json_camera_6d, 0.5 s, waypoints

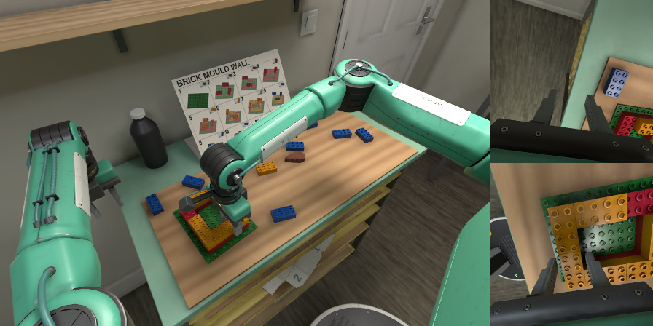R -35 155 623, 4 72 70, -62 -53 58, 44. L -342 110 609, 4 71 70, 79 -46 42, 44. Camera 600, -4 -72 -70
{"right": {"position": [-0.035, 0.155, 0.623], "rotation": [-0.784, 0.453, -0.424, -0.620, -0.531, 0.577], "gripper": 0.044}, "left": {"position": [-0.342, 0.110, 0.609], "rotation": [-0.618, -0.532, 0.579, 0.785, -0.456, 0.419], "gripper": 0.044}}

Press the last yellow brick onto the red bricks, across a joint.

{"right": {"position": [-0.030, 0.124, 0.610], "rotation": [-0.805, 0.436, -0.402, -0.592, -0.547, 0.592], "gripper": 0.044}, "left": {"position": [-0.342, 0.110, 0.609], "rotation": [-0.618, -0.532, 0.580, 0.786, -0.455, 0.420], "gripper": 0.044}}
